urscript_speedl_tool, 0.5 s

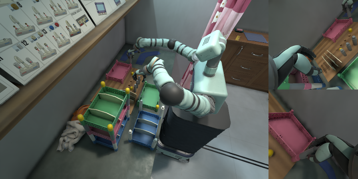R -14 785 1101, 1 100 -1, -97 1 23, 17, tips 13 24 104, 21 53 105, 5 54 105. L 55 634 632, 0 100 0, 92 0 -39, 38, tips 13 -14 104, 20 -64 106, 5 -65 106. Base. Camera 935, 2 76 65, 100 -3 0

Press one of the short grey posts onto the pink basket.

speedl(in_tool([0.001, 0.000, 0.003, 0.00, 0.00, 0.00]), a=5) # right
rq_move(248) # right
set_thumb([0.003, -0.001, 0.001]) # right
set_index([0.000, 0.000, 0.000]) # right
set_middle([0.000, 0.000, 0.000]) # right
speedl(in_tool([0.000, 0.000, 0.000, 0.00, 0.00, 0.00]), a=5) # left
rq_move(136) # left
set_thumb([0.000, 0.000, 0.000]) # left
set_index([0.000, 0.000, 0.000]) # left
set_middle([0.000, 0.000, 0.000]) # left
set_base([0.000, 0.000, 0.000])
